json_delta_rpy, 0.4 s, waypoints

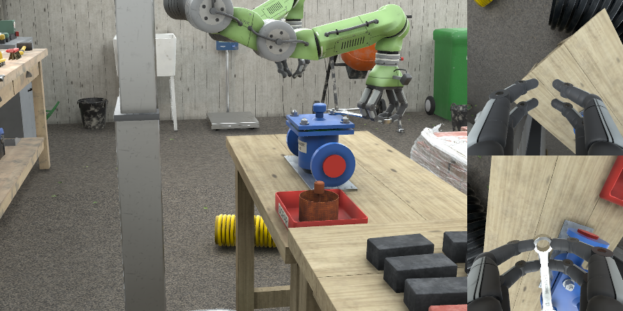R 505 -167 968, -6 -2 -100, -94 -32 6, 18, tips 17 -19 131, 18 15 129, -18 11 131, -18 -15 129. L 408 421 1019, 0 0 -100, 74 -67 0, 22, tips 18 19 147, 18 -19 147, -18 -19 146, -18 19 146. Base. Camera -92 -1684 1315, 13 96 -26, 99 -14 -1

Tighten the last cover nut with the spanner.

{"right": {"position": {"x": 22.4, "y": 32.0, "z": 29.7}, "rotation": {"roll": 0.2, "pitch": 0.2, "yaw": 12.1}, "grip": 0.03, "thumb": {"thumb_x": 0.8, "thumb_y": 18.5, "thumb_z": -11.6}, "index": {"index_x": 0.0, "index_y": -22.6, "index_z": -15.2}, "middle": {"middle_x": -0.5, "middle_y": -22.5, "middle_z": -18.4}, "ring": {"ring_x": 0.0, "ring_y": 24.4, "ring_z": -16.5}}, "left": {"position": {"x": 0.1, "y": -1.3, "z": 0.5}, "rotation": {"roll": 0.1, "pitch": 0.0, "yaw": 0.0}, "thumb": {"thumb_x": 0.3, "thumb_y": -0.5, "thumb_z": 0.1}, "index": {"index_x": 0.0, "index_y": 0.1, "index_z": -0.4}, "middle": {"middle_x": 0.0, "middle_y": 0.2, "middle_z": 0.3}, "ring": {"ring_x": 0.0, "ring_y": 0.1, "ring_z": 0.5}}}
